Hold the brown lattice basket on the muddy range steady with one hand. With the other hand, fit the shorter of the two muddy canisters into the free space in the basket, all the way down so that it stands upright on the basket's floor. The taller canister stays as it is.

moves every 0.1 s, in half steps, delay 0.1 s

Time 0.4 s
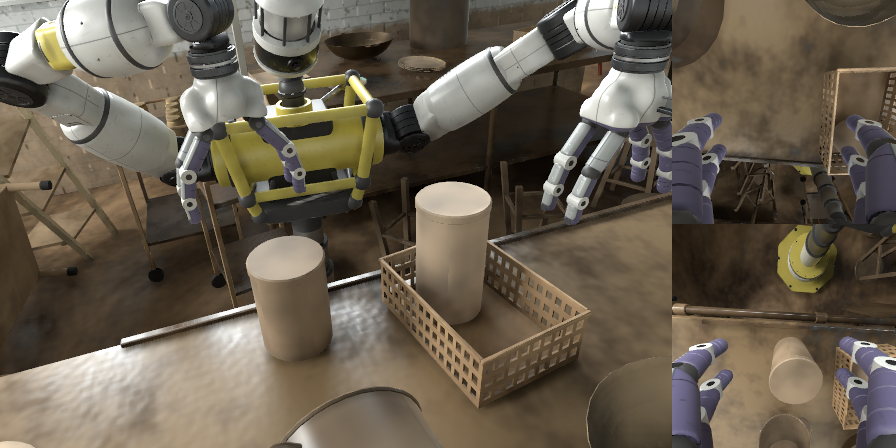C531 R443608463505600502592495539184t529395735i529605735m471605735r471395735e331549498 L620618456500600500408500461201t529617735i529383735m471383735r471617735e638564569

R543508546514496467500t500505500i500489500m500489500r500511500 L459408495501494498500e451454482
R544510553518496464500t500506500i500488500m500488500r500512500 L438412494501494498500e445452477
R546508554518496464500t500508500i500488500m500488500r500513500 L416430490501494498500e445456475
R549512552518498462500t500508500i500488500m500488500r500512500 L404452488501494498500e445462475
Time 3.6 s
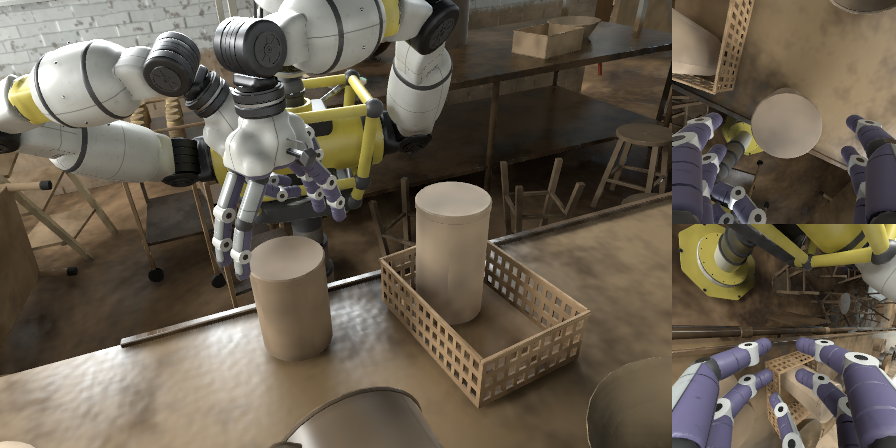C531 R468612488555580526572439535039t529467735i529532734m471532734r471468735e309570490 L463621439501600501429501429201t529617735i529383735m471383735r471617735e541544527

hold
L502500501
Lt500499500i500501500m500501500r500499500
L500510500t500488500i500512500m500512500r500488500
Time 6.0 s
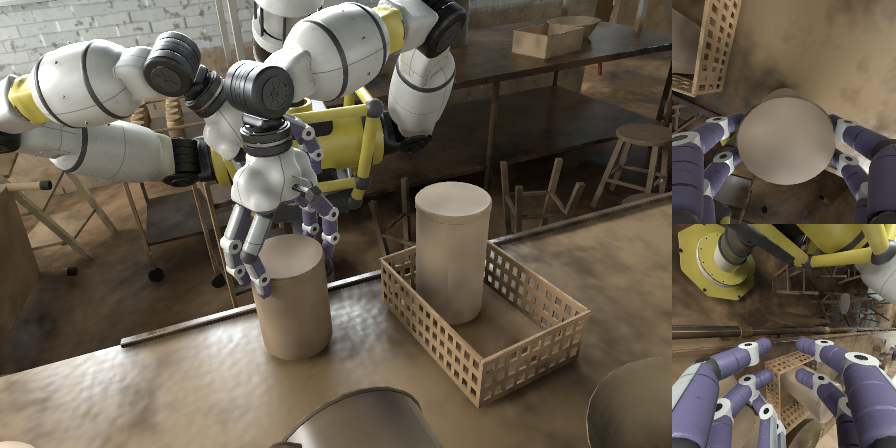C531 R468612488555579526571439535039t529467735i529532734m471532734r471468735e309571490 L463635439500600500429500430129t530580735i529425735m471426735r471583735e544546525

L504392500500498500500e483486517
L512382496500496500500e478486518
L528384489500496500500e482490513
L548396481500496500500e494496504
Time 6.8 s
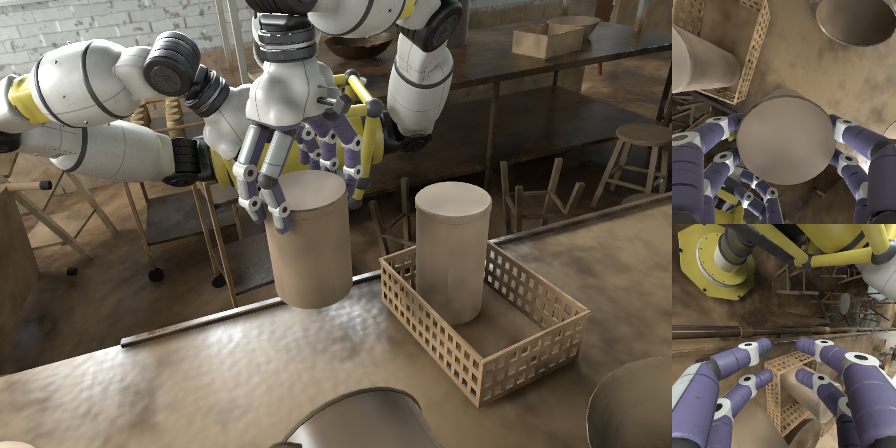C531 R468612488555579526571439535039t529467735i529532734m471532734r471468735e309570490 L479597432499600500432499427129t530580735i529425735m471426735r471583735e542543527

R540524455 L610488456499496497500e539514487
R555532439 L609496455499496497500e540516485
R563540428 L610498458499496497500e539516487
R567542425 L611498460e538516489
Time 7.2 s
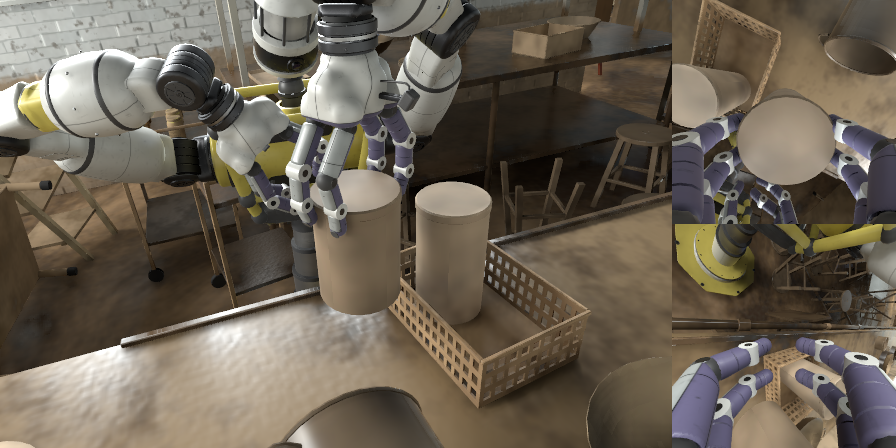C531 R477617478554580527572439535039t529467735i529532734m471532734r471468735e317571485 L502596423499600500433500425129t530580735i529425735m471426735r471583735e551546524

R570542422 L611498467499496497500e541514492
R570542422 L612496474e546512498
R571544420 L614496481499496497500e550510504
R571544420 L617500488e557506508
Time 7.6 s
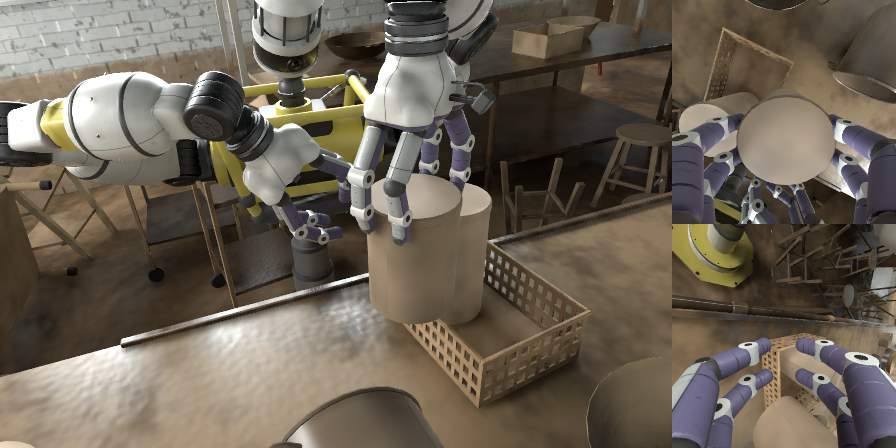C531 R491626462554580528572439535039t529467735i529532734m471532734r471468735e332575475 L525596416499600501435500424129t530580735i529425735m471426735r471583735e560550522

R571542420 L616500499498496499500e562500517
R571542420 L616500509498496499500e567496525
R573544420 L608498519499496497500e569492532
R573542420496504499500 L594500522e564490535
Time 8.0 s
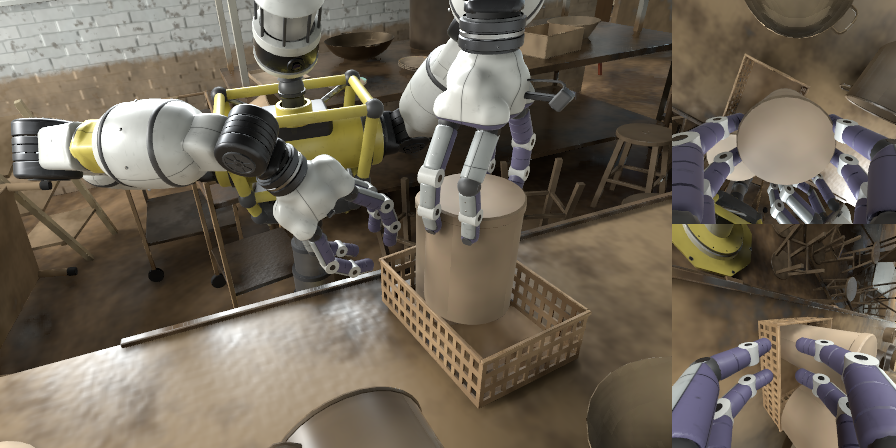C531 R505635445554579528571439535039t529467735i529532734m471532734r471468735e350581468 L549597416499600500437500423129t530580735i529425735m471426735r471583735e573551524

R569542423 L572498525e552492532
R564540426 L552496521e539496527
R556534436 L527496514e523496519
R544524450 L510494508e507498509
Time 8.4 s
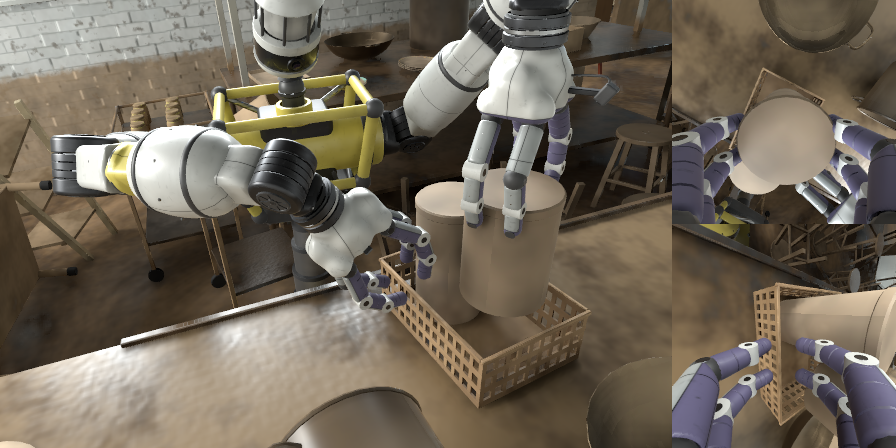C531 R519644429554580528572439535039t529467735i529532734m471532734r471468735e369588462 L563598421500600500437500422129t530580735i529425735m471426735r471583735e585550531

R528512470 Le497500501
hold
hold
R497498501
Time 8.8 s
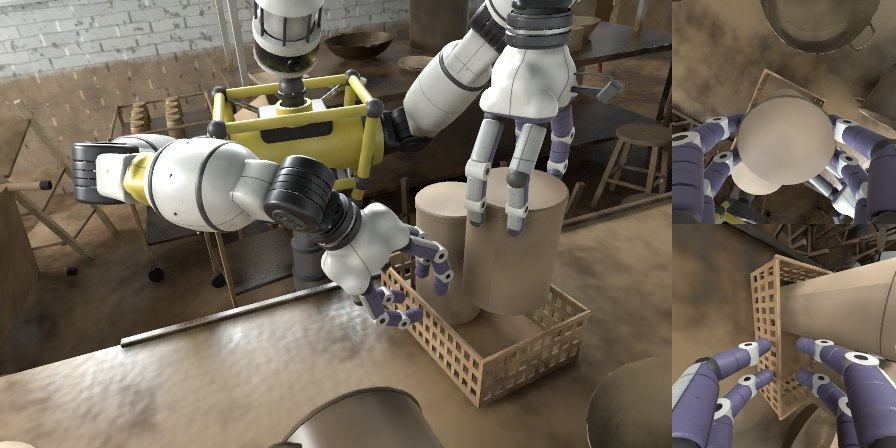C531 R524646423554580527572439535039t529467735i529532734m471532734r471468735e378592461 L564598421500600500437500422129t530580735i529425735m471426735r471583735e587549531

hold
R504510501
R512524507
R518536509
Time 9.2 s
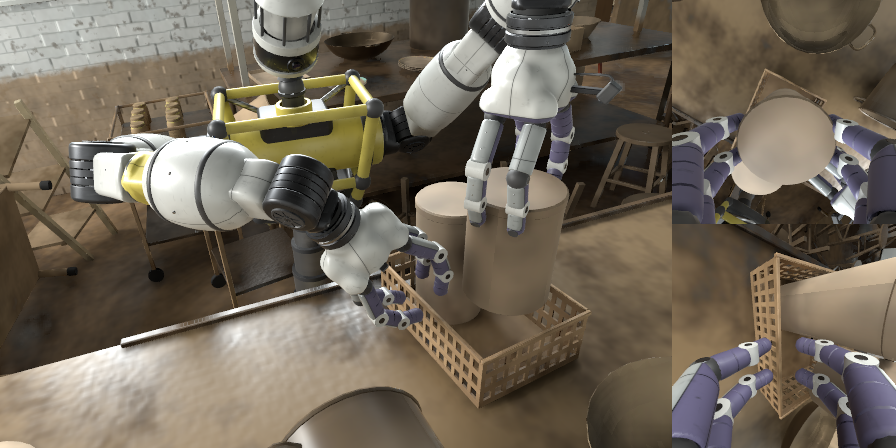C531 R524648424555580526572439535039t529467735i529532734m471532734r471468735e377592461 L564598421501600500437501422129t530580735i529425735m471426735r471583735e586549531

R516540508t500502500i500499500m500499500r500501500
R511536506t500506500i500495500m500495500r500505500
R505532504
R502528501t500506500i500495500m500495500r500505500
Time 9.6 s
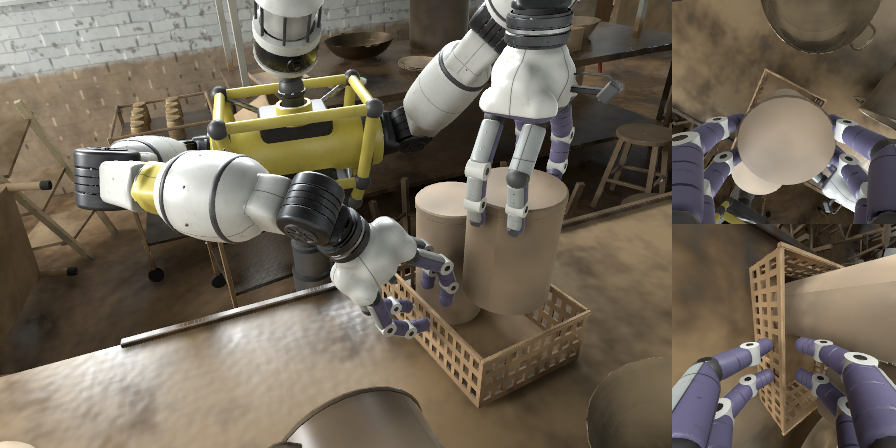C531 R527655425554580526572440535033t529471735i529530734m471530734r471470735e378595460 L564598421501600500437501422129t530580735i529425735m471426735r471583735e586549531

R502528501t500506500i500495500m500495500r500505500
R501520503t500506500i500495500m500495500r500505500
Rt500506500i500495500m500495500r500505500
R500500500t500506500i500495500m500495500r500505500
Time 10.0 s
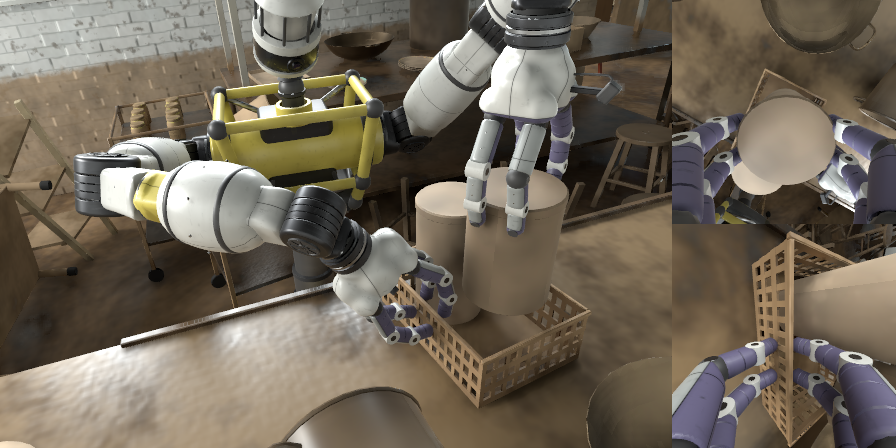C531 R528661425555580526572439535020t529478735i529524734m471524734r471476735e378597459 L564598421501600500437501422129t530580735i529425735m471426735r471583735e586549531

Rt500506500i500495500m500495500r500505500
R500500500t500500499i500495500m500495500r500505500
Ri500495500m500495500r500505500
Ri500495500m500495500r500505500
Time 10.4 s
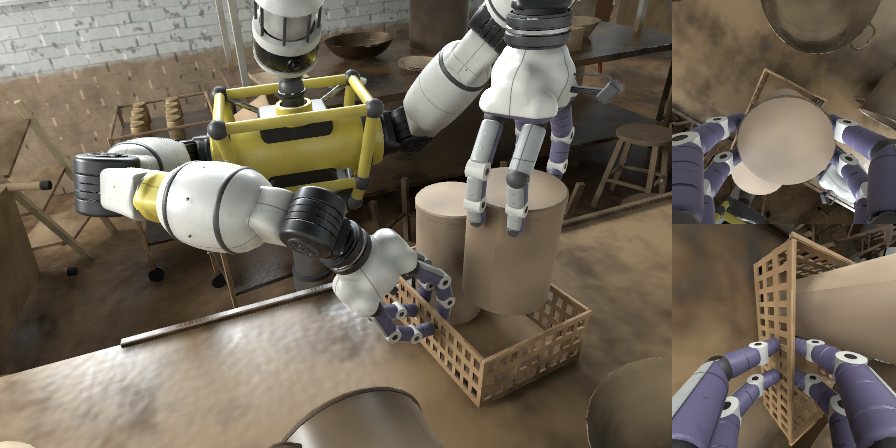C531 R528661425555580526572439535011t529482735i529518735m471518735r471482735e378597459 L564598421501600500437501422129t530580735i529425735m471426735r471583735e586549531

Rt500499500i500495500m500495500r500501500
Rt500502500i500497499m500497499r500504499
R500504500t500505499i500494497m500494497r500508497
Rt500506498i500493496m500493496r500509496
Rt500504498
Ri500492497m500492497
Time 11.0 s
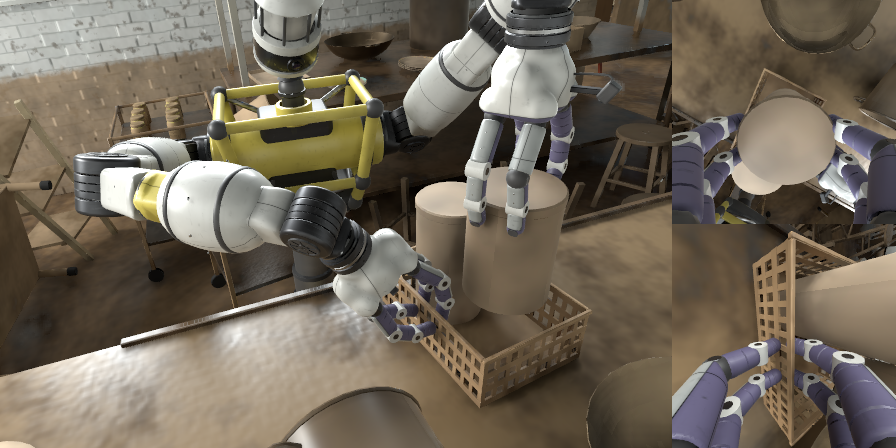C531 R528661425555580526572440534007t529483734i529516734m471516735r471483735e378597459 L564598421501600500437500422129t530580735i529425735m471426735r471583735e586549531

Rt500502499m500492497
hold
L499504502
L501520503
L501536503
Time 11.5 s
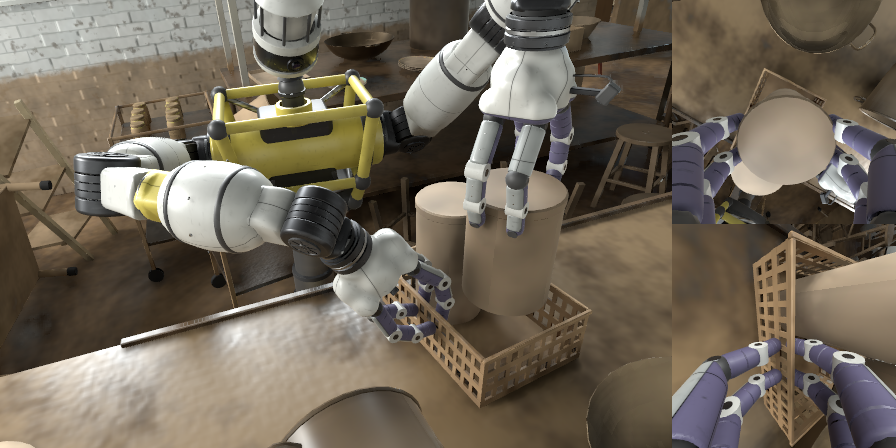C531 R528661425554580526572440534006t529484733i529516734m471516734r471484734e378597459 L564599421501600500437501422129t530580735i529425735m471426735r471583735e587549531

L502544501499500502500e524502511
L499552502
L501562503e544522503
L502572501e550532497
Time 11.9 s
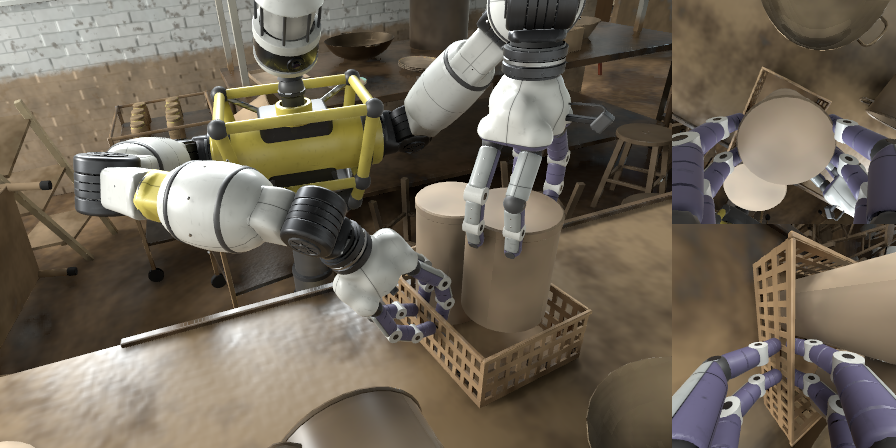C531 R528661425554580526572440534006t529484733i529516734m471516734r471484734e378597459 L564610422500600500437500422129t530580735i529425735m471426735r471583735e592550533

L502576501
L498570499
L497568501
L500558500e535532492
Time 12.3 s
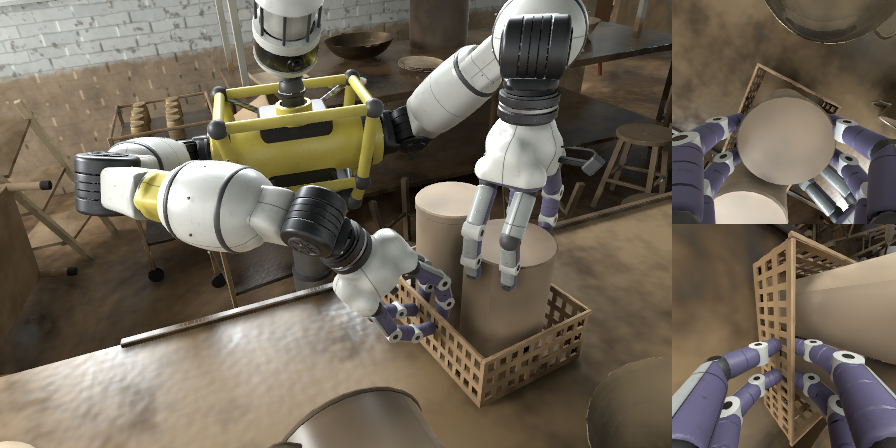C531 R528661425554580526572440534006t529484733i529516734m471516734r471484734e378597459 L564627422501600500437500422129t530580735i529425735m471426735r471583735e600556533

L501542503e533534491
L500524500e521522495
L498514499e509510499
L497506501e504502500
